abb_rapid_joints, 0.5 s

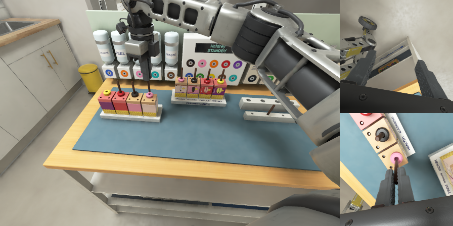R joints 96 18 -84 64 -88 100 -1, 546 -102 196, 0 0 -100, 74 -67 0, 7. L joints 91 111 -57 130 113 -115 -47, 201 418 254, 0 0 -100, 95 33 0, 64. Torso joints 419. Base. Head -20 45. Camera 116 -28 445, 67 -24 -71, -34 -94 0
T_ROB_R: MoveAbsJ [96.2,18.1,-84.0,64.4,-87.9,99.6,-0.9], vmax, fine, tool0;
T_ROB_R: g_MoveTo 6.7;
T_ROB_L: MoveAbsJ [91.2,110.9,-57.3,129.7,113.0,-115.5,-46.9], vmax, fine, tool0;
T_ROB_L: g_MoveTo 64.4;
Set_torso [419.1];
Set_base [0.0,0.0,0.0];
Set_head [-20.0,44.9];

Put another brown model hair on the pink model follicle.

T_ROB_R: MoveAbsJ [94.1,18.3,-84.8,65.0,-89.1,97.4,-0.7], vmax, fine, tool0;
T_ROB_R: g_MoveTo 0.0;
Set_head [-19.9,44.9];
